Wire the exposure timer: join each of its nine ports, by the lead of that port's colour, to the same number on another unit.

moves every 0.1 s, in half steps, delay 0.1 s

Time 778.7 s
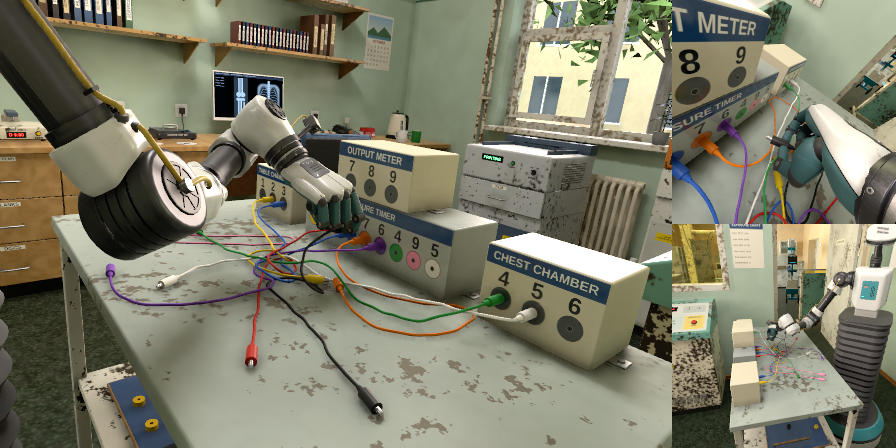C516 R507554432530595509575483436001t518535606i519557608m506545563r490543556l478542551e450530369

R502498500506522482500
hold
R498496500500504498500
hold
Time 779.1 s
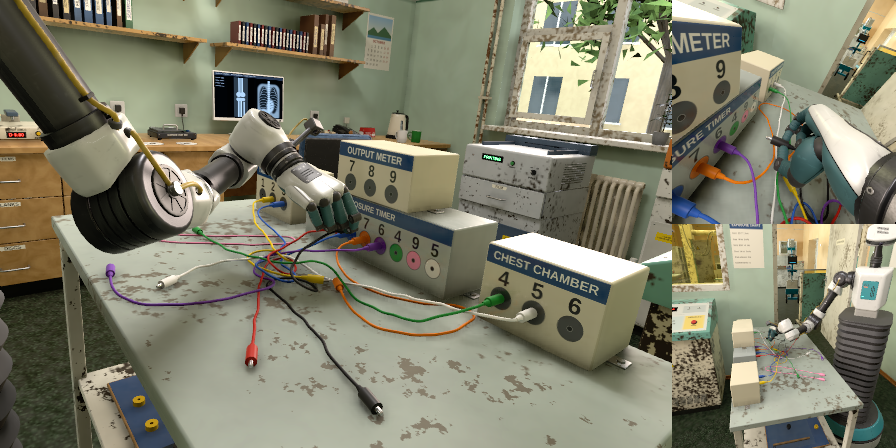C516 R508555432543590507559477423001t518535606i519557608m506545563r490543556l478542551e446531374

hold
hold
hold
R498498498
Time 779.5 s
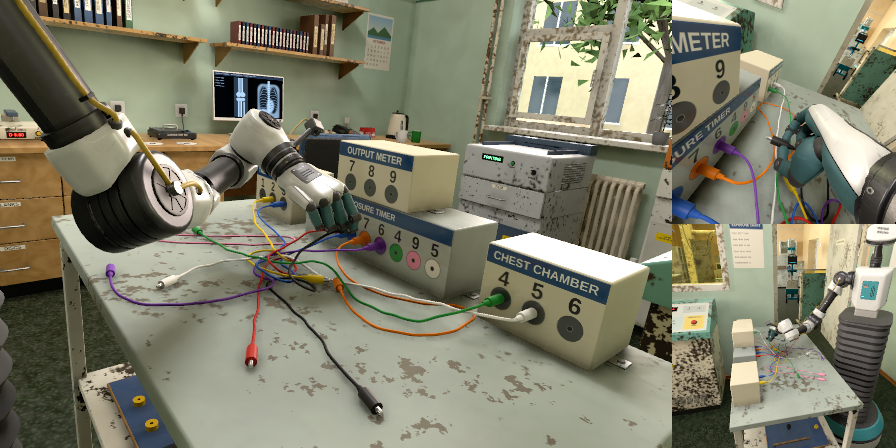C516 R508555432543590507559477422001t518535606i519557608m506545563r490543556l478542551e446531374

hold
R500498498
hold
Rt502522486i505478482
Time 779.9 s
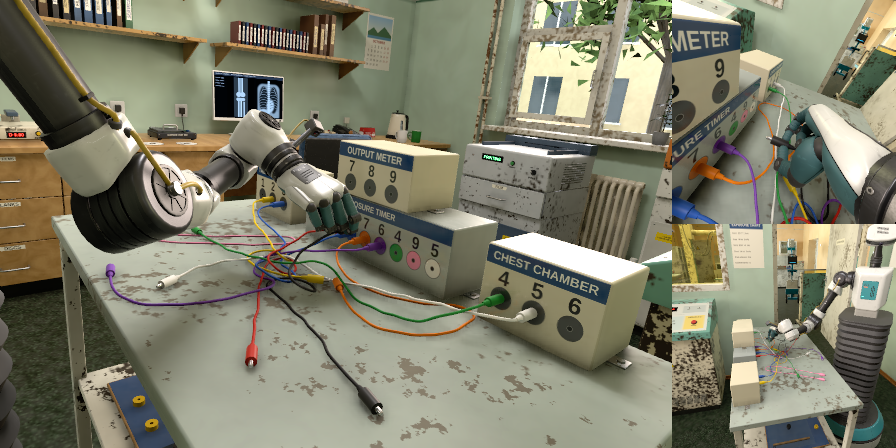C516 R508555432543590507559477423001t518535606i519557608m506545563r490543556l478542551e446531374

hold
B501501500
B508507500
B518517500
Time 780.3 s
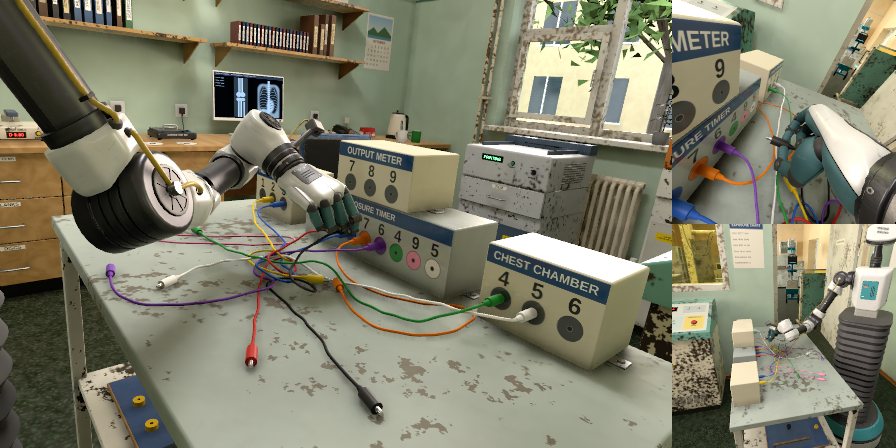C516 R508555432543590507559477423001t518535606i519557608m506545563r490543556l478542551e446531374

B530528500
B538536501
B544541501
B545542500
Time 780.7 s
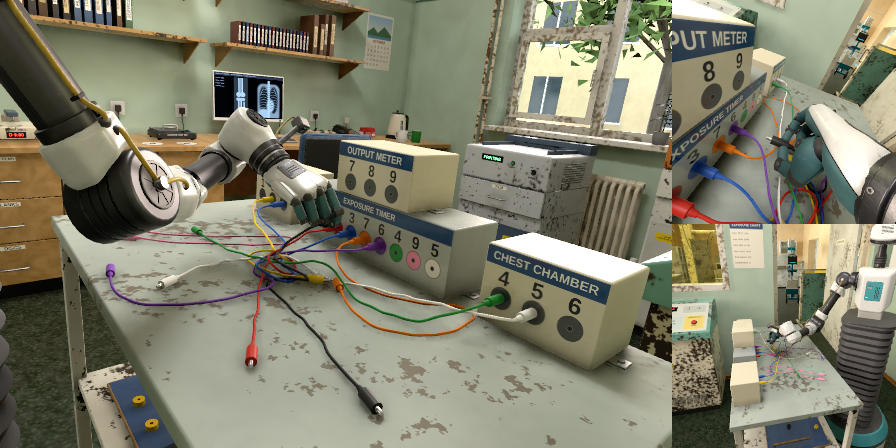C516 R499555443543590507559478423001t518535606i519557608m506545563r490543556l478542551e436531386

B543540500
B538536500
B529528501
B519518500
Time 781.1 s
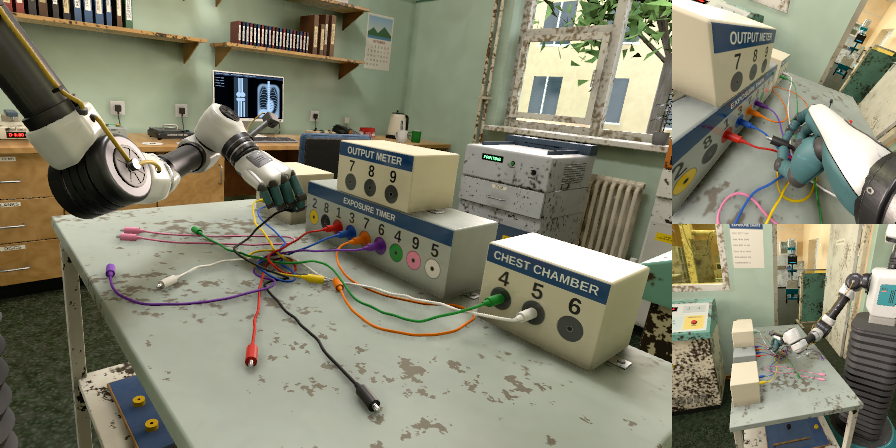C516 R483555463543590506559477423001t518535606i519557608m506545563r490543556l478542551e422531404

B509508500
hold
hold
hold
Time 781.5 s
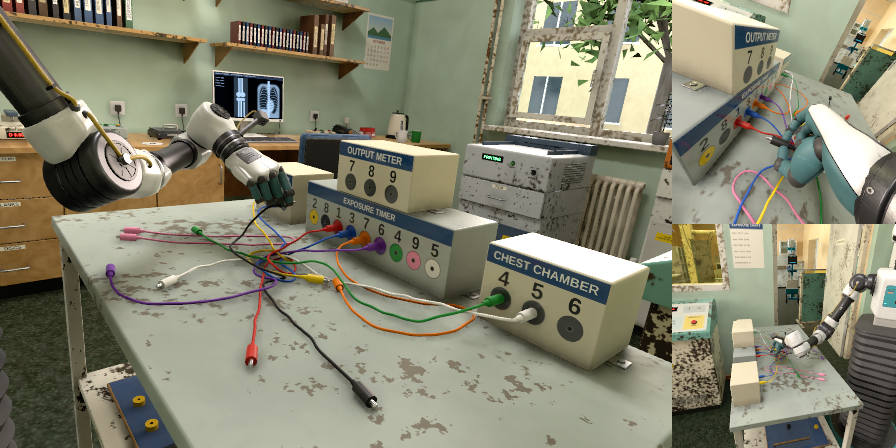C516 R479555468543590507559477423001t518535606i519557608m506545563r490543556l478542551e418531409

hold
hold
hold
hold
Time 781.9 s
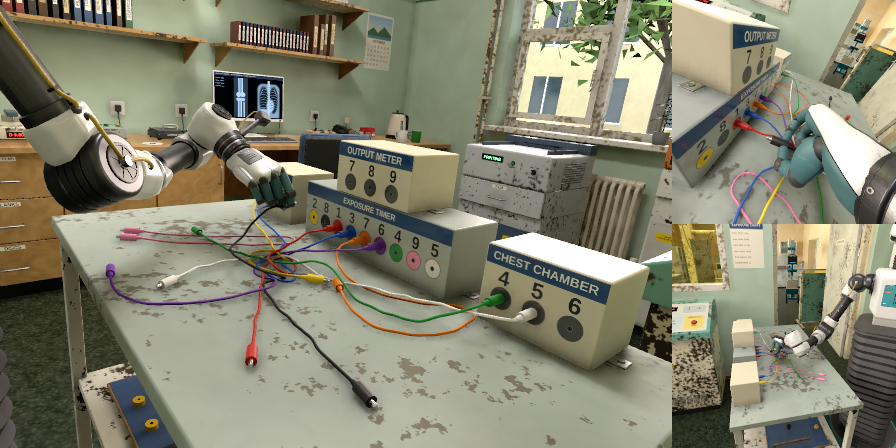C516 R479555468543590507559477423001t518535606i519557608m506545563r490543556l478542551e418531410

hold
hold
hold
R507510511
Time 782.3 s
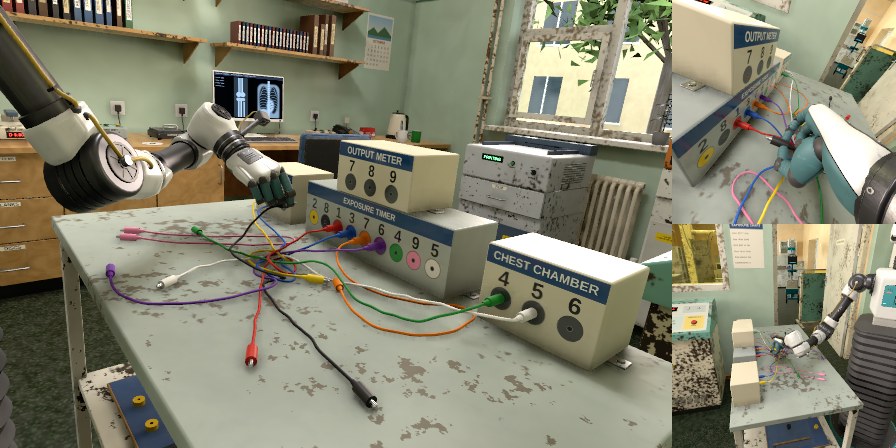C516 R479555468543590507559477423001t518535606i519557608m506545563r490543556l478542551e418531410

R518526522
R530544529
R536550529
R534544523
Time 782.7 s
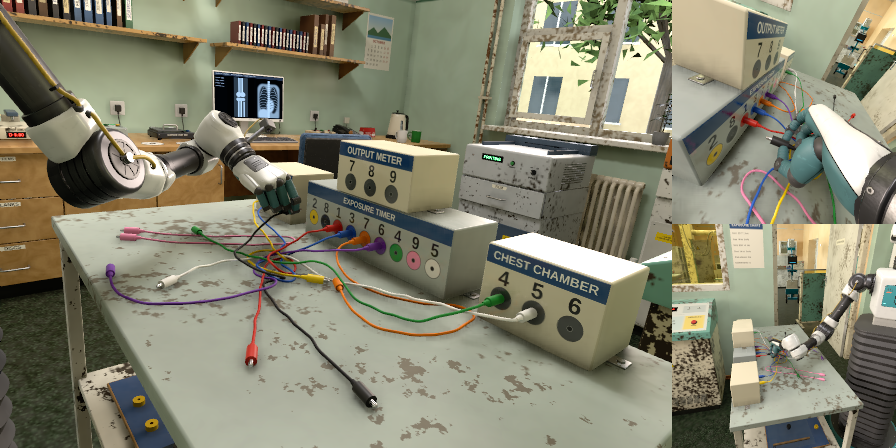C516 R483560471543590507559477423001t518535606i519557608m506545563r490543556l478542551e417530414

R527530516
R513514507
hold
hold
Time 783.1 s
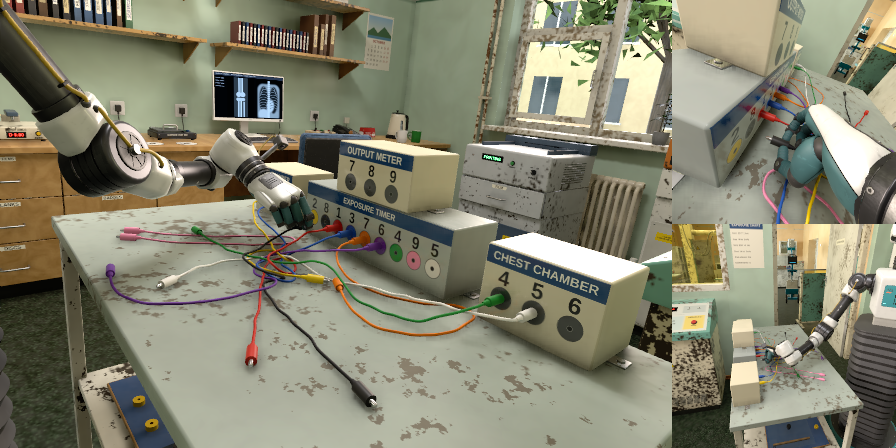C516 R489568475543590506559477423001t518535606i519557608m506545563r490543556l478542551e417528420

R496496498
hold
hold
hold
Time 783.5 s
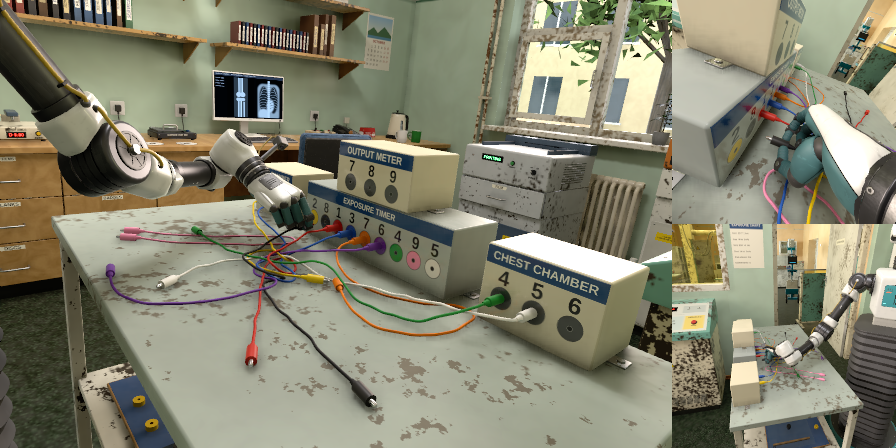C516 R489568475543590507559477423001t518535606i519557608m506545563r490543556l478542551e417528420

R506496503
R512494505
R517494510502502500500
R515494509
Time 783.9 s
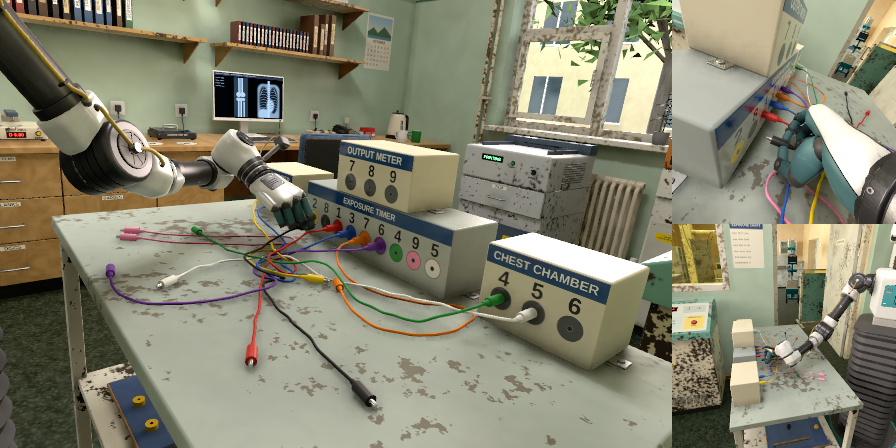C516 R490568476543590507559477423001t518535606i519557608m506545563r490543556l478542551e417527421

R517494510
R515494507500502498500
R513494507
R507494507
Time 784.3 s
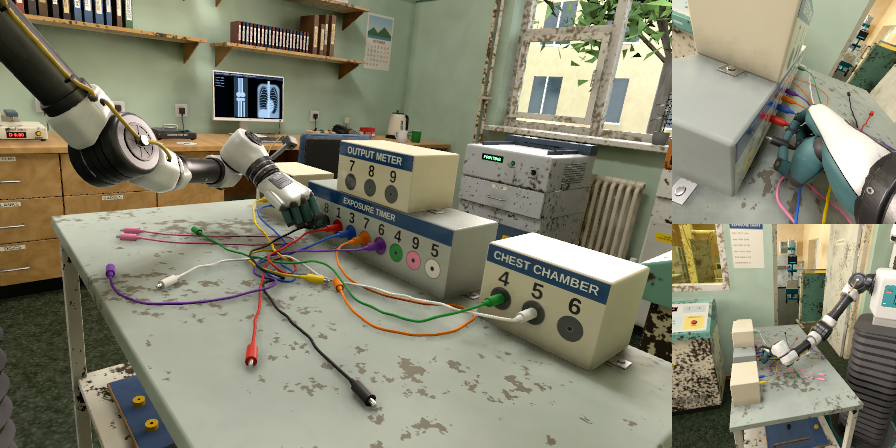C516 R494567478543590507558478422001t518535606i519557608m506545563r490543556l478542551e418525425

R504492504
R500492504
R500492504
R500492504
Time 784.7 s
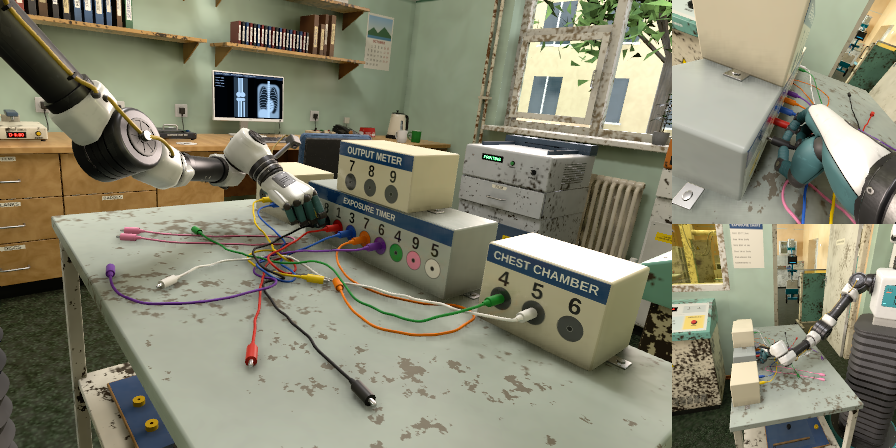C516 R495567479544590506558478421001t517535606i519557608m506545563r490543556l478542551e418523427

R502492504
R504494504
R505494508500504498500
R507492513502510498500
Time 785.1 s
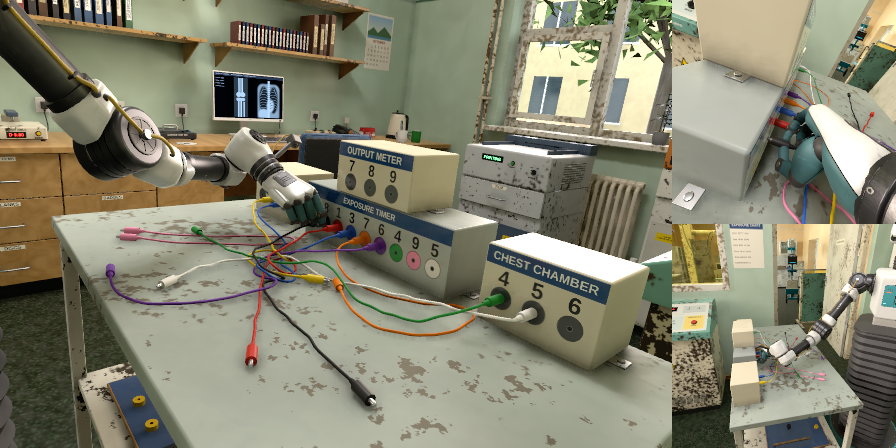C516 R495567479543590506557478421001t516535606i519557608m506545563r490543556l478542551e418523428

R509492517502510498500
R513492517502506498500
R513492515t506521487i506477481
R513492515t506522485i505478483
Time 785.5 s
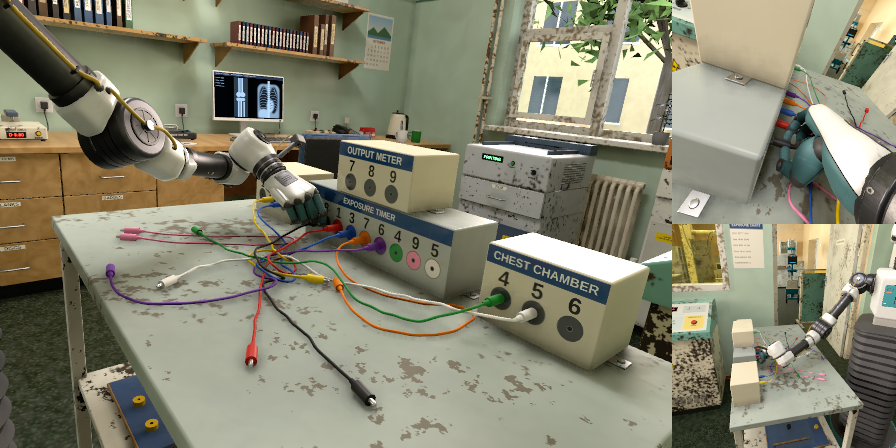C516 R496566480545589504552477418001t514536605i518557608m506545563r490543556l478542551e418520433

hold
R507494511
hold
hold
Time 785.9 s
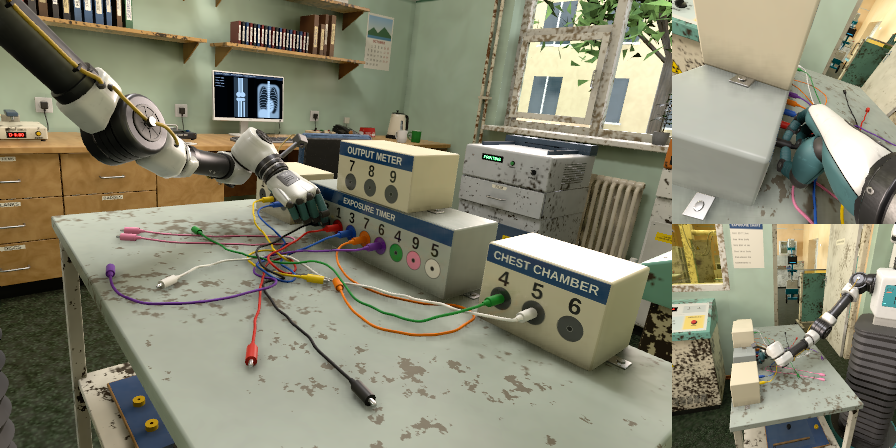C516 R497566481545589504552477417001t514536605i518557608m506545563r490543556l478542551e418518434

R499494506
R492494499
hold
hold
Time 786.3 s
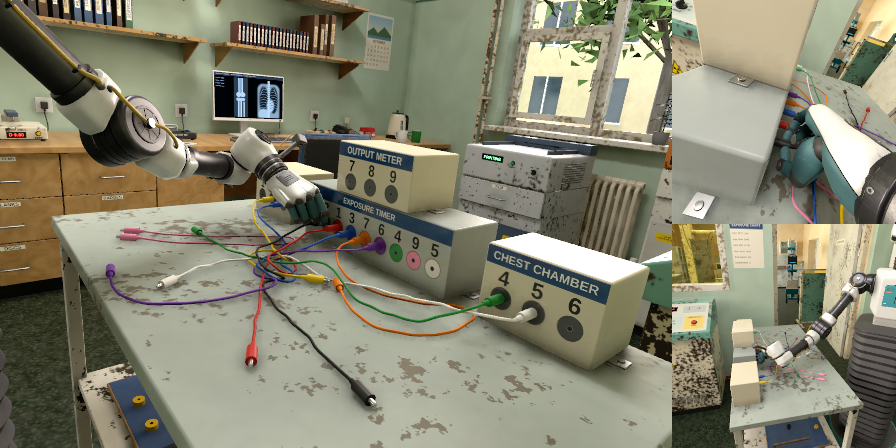C516 R497566481545589504552478418001t515536606i519557608m506545563r490543556l478542551e418519433

R494494501
hold
hold
Rt502512493i502487493
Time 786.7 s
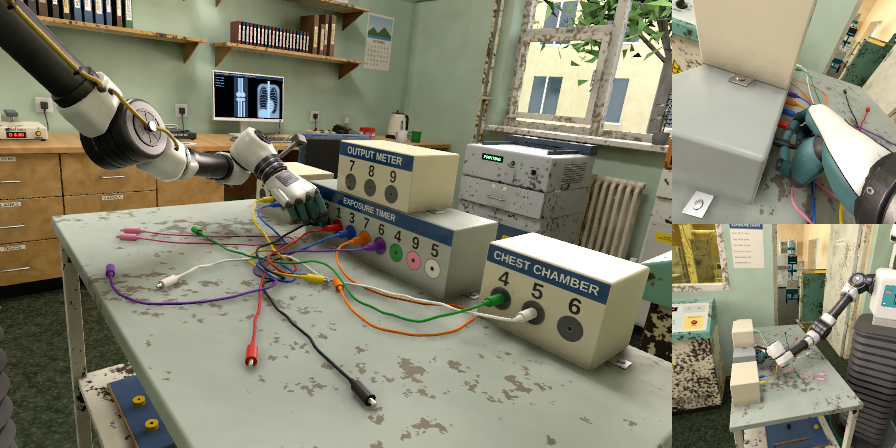C516 R497566481545589504552478418001t516536606i519557608m506545563r490543556l478542551e418520433

Rt499500500i500499500
Rt499498500i499502500
Rt499496500i497503499
Rt500493500i498506499m500499503r500499502l500499501
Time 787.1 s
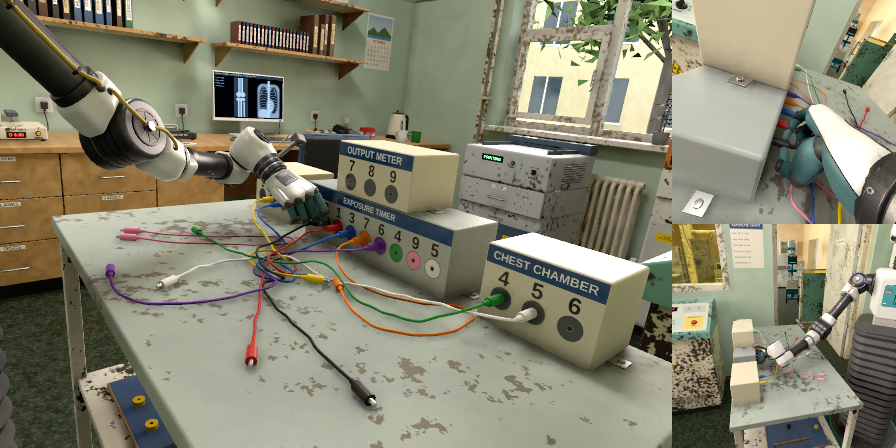C516 R496566481545589504552478418004t515534606i519560609m506545563r490543556l478542551e418520433

Rt502495501i499506499m500499506r500496503l500499503
Ri499505499r500499505l500499503
Ri500501500m500500506r500499504l501498506
Rt501500500m500500505r500501505l500500503
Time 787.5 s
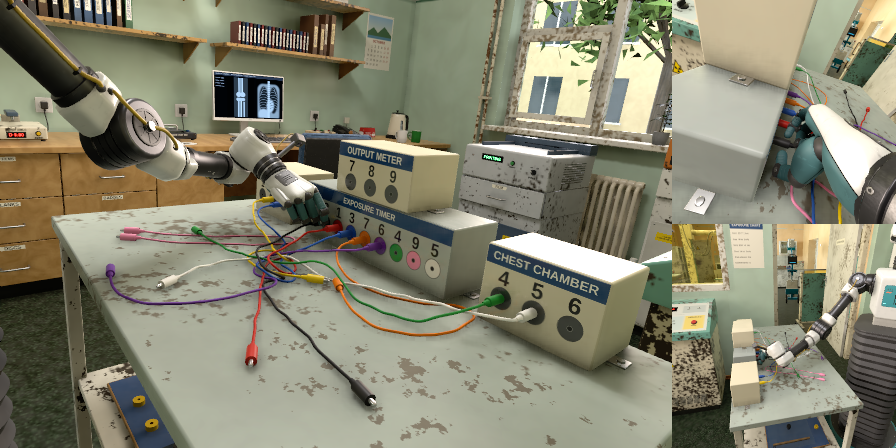C516 R496566481545589505552478418012t517528607i517566607m506544568r490541560l478541554e418520433

Rm500499505r500499505l500500503
Rr500499504l500500502
Rr500500502
R496494498r500500501
R496492498l501500501
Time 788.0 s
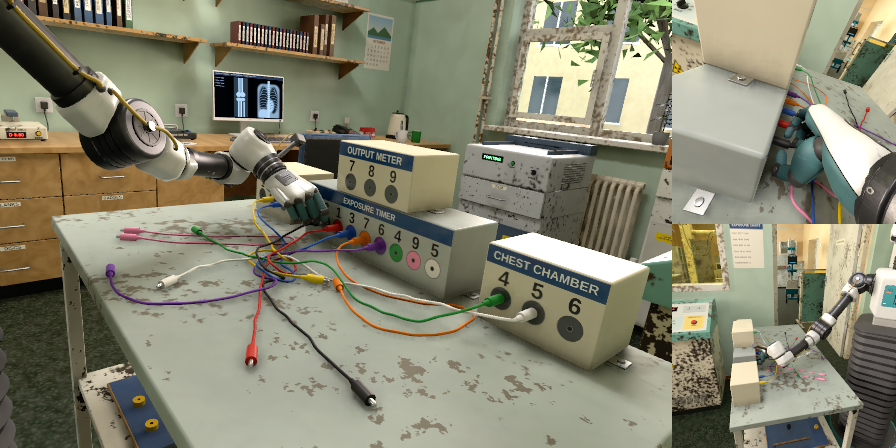C516 R496566481545589504552478418011t517528607i518566608m506543574r490540565l478540558e418520433

R490480497
R482462496
R480446480504504500500
R488438453508508501500
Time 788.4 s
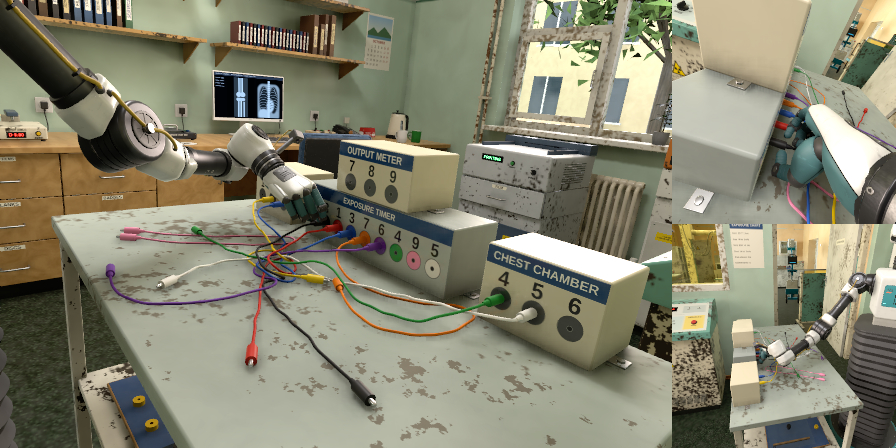C516 R495564481545589504552478418011t517529607i518566608m506543574r490540566l479540559e418521431

R504448426512512501500
R524472412514514501500
R531492418514514501500
R528500436512510501500
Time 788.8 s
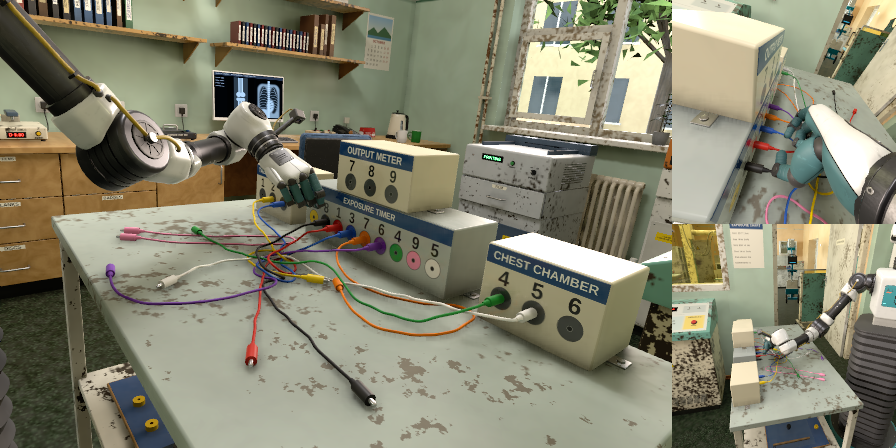C516 R495554469545589508547484413011t517529607i518566608m506543574r490540566l479540559e426524416

R517500461508506501500
R506498482502504500500
hold
hold
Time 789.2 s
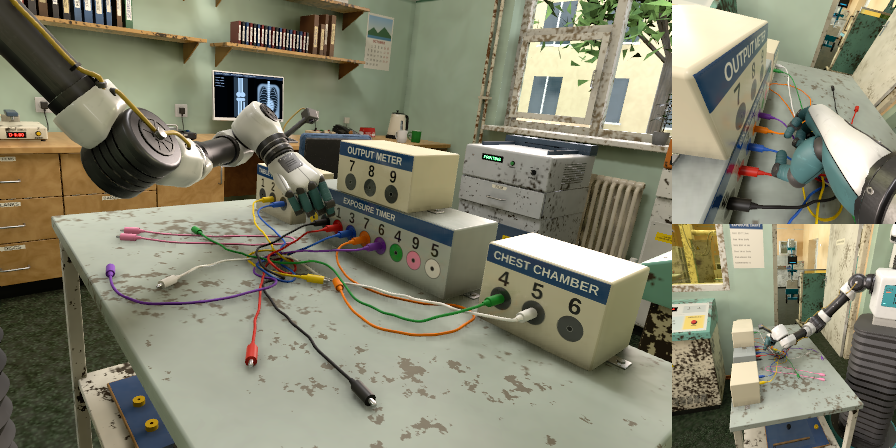C516 R499555460545589511542490410011t517529607i518566608m506543574r490540566l479540559e432523406

hold
B501501499
B506507491
B516517477
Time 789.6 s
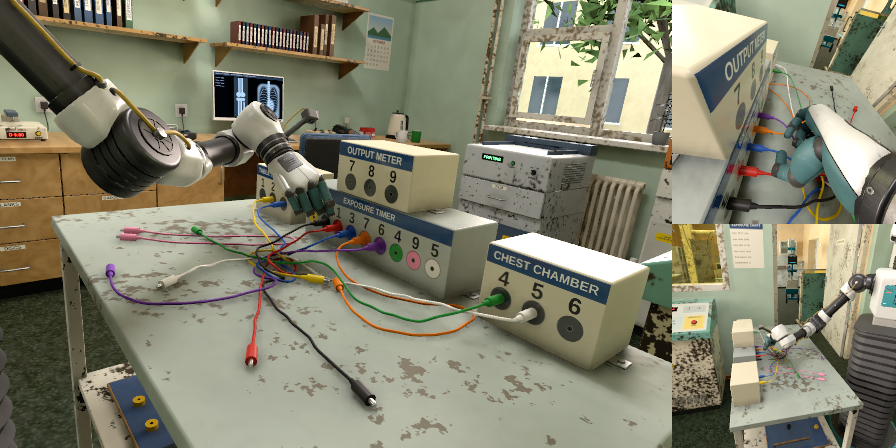C516 R499555460545589511542490410011t517529607i518566608m506543574r490540566l479540559e432523406

B527528462
B536537451
B540540446
B538538448
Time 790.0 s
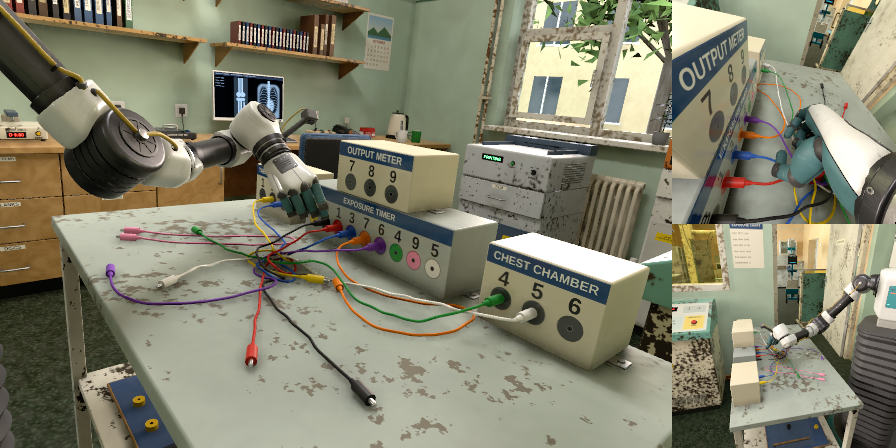C516 R497555455545589507535490407011t517529607i518566608m506543574r490540566l479540559e424523408

B531532457
B521522470
B509509486
hold
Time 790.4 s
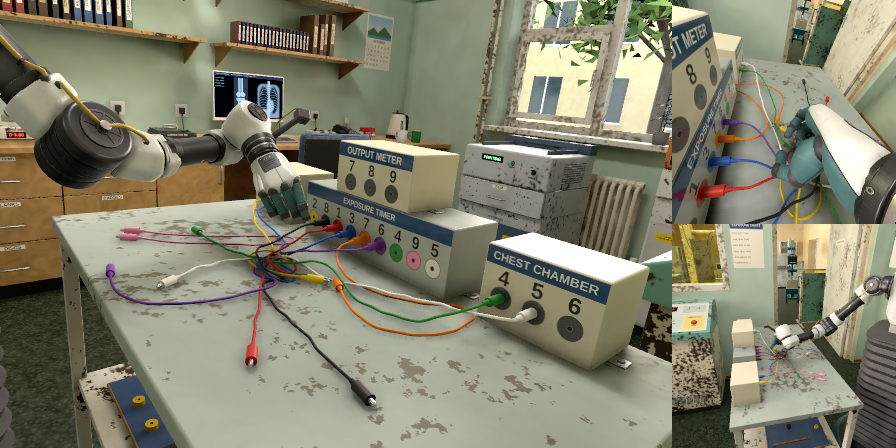C516 R491555450546589500521489403011t517529607i518566608m506543574r490540566l479540559e414522411

hold
hold
hold
hold
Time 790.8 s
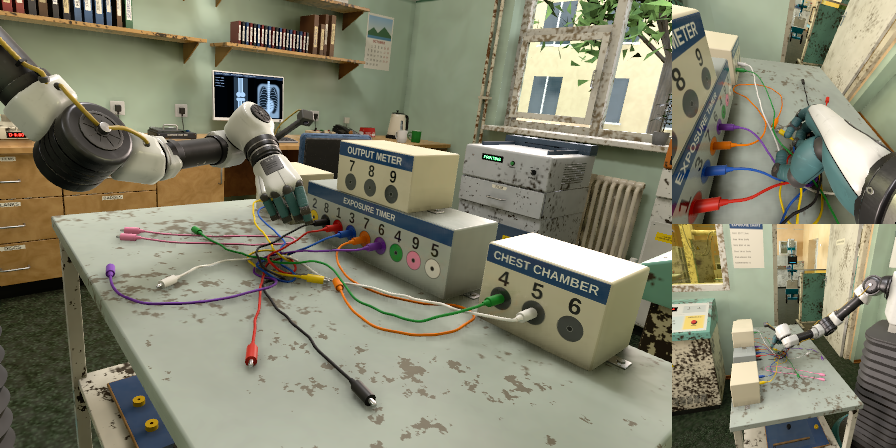C516 R492555447546589500521490403011t517529607i518566608m506543574r490540566l479540559e414522410

hold
hold
hold
hold
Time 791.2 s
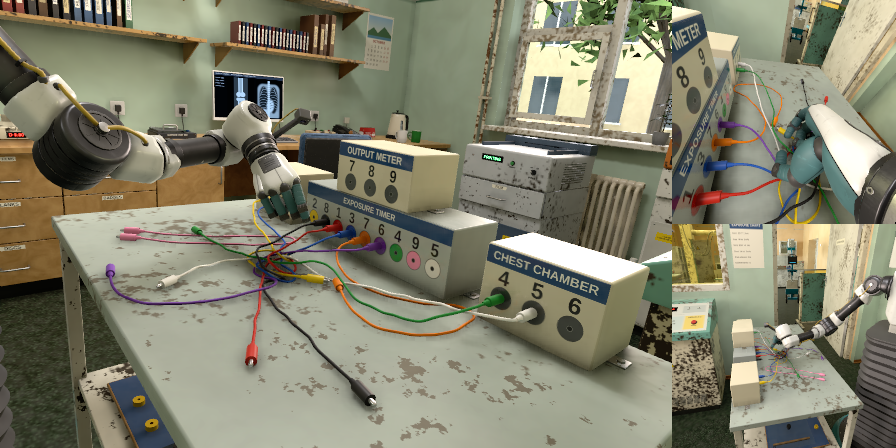C516 R491555448546589500521489403011t517529607i518566608m506543574r490540566l479540559e413523411

hold
R488508479504502500500
R482522454506504501500
R480538424510508503500
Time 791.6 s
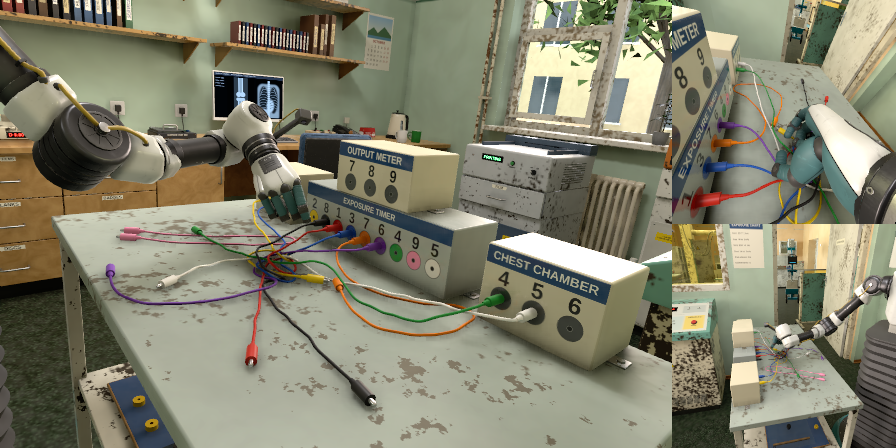C516 R491556447546589501520490403011t518529607i518566608m506543574r490540566l479540559e414523409

R486542410512512505500
R491538419512512505500
R493528439510508503500
R495512469
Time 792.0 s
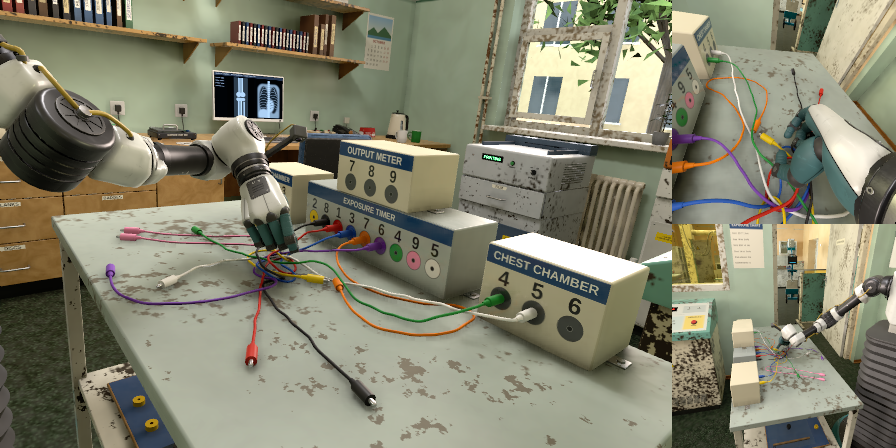C516 R488564431544590504514498401011t518529607i518566608m506543574r490540566l479540559e417517389

R497502490
hold
hold
hold
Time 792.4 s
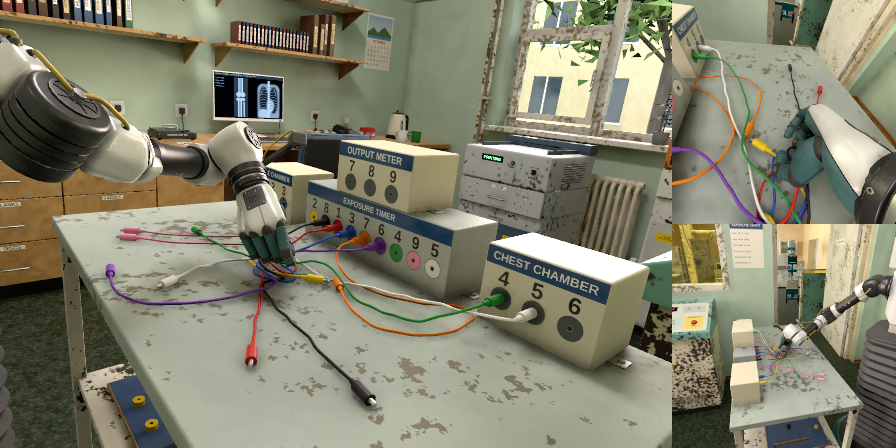C516 R487566427544590506512500401011t518529607i518566608m506543574r490540566l479540559e419513384

hold
R500496502
hold
hold
hold
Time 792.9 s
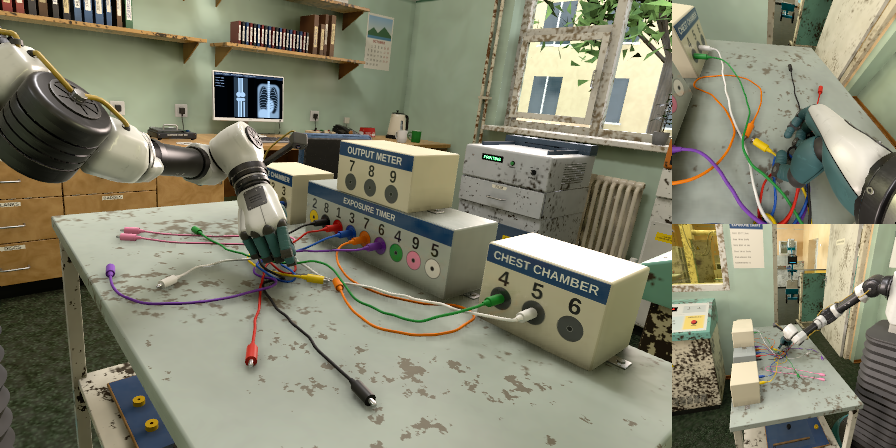C516 R488566428544590506512500401011t518529607i518566608m506543574r490540566l479540559e419514384

R512504501500490500500t500498500i500501500
R526514502500480500500
R536522501500472502500t500499500
R536526501500470500500
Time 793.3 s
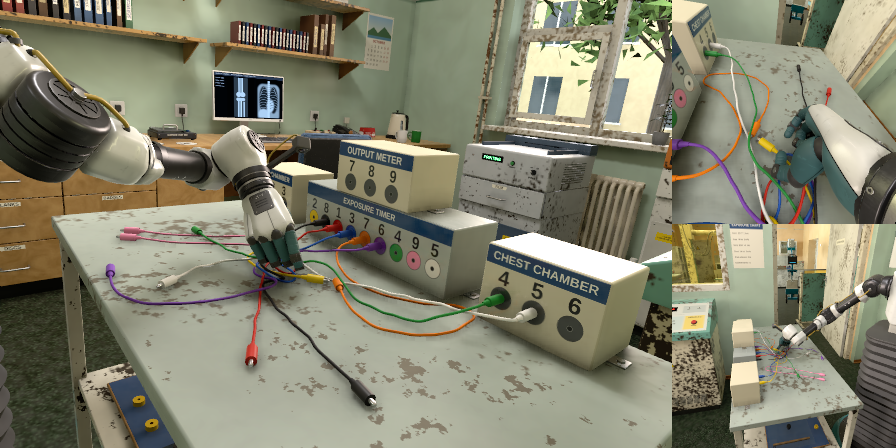C516 R491568428543590509521500402013t517527607i518566608m506543574r490540566l479540559e419513384

R528526500500478500500
R516526501500488500500
R508520503
R502514502
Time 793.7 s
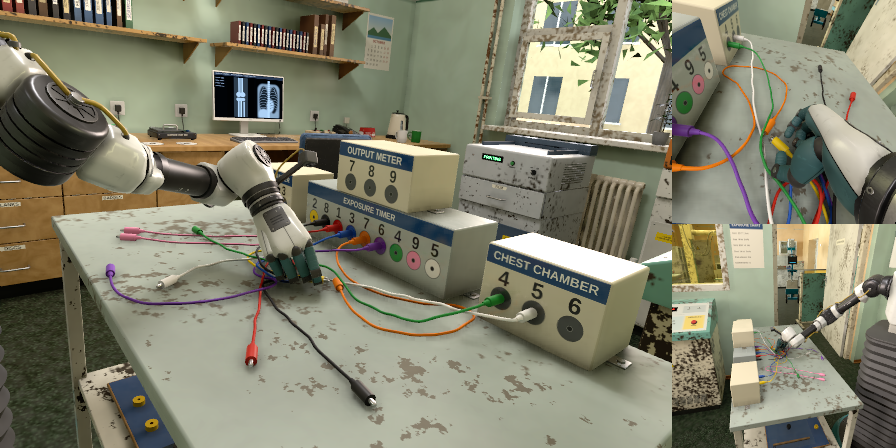C516 R496574428541590515533500406013t517527607i518566608m506543574r490540566l479540559e418514384

hold
hold
hold
hold
Rt500505500i500495500
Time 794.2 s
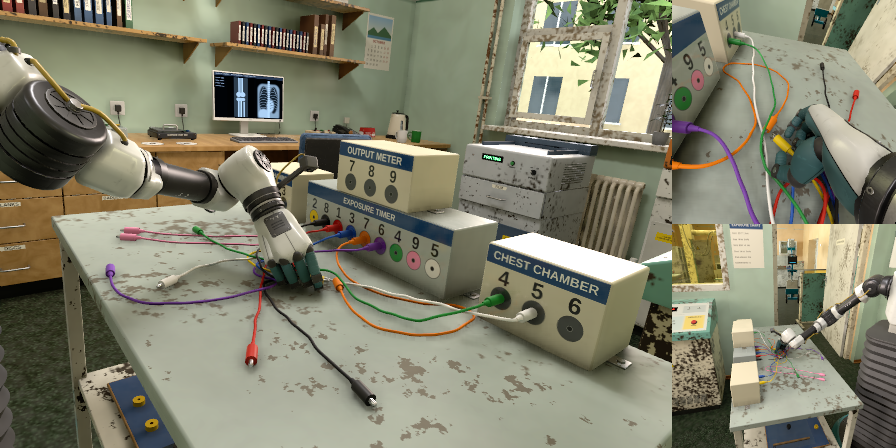C516 R497576428541590515534500406013t517527607i518566608m506543574r490540566l479540559e417516385

R498498500
Ri500495500
Rt500502500i501495500
Rt500501498i501496498
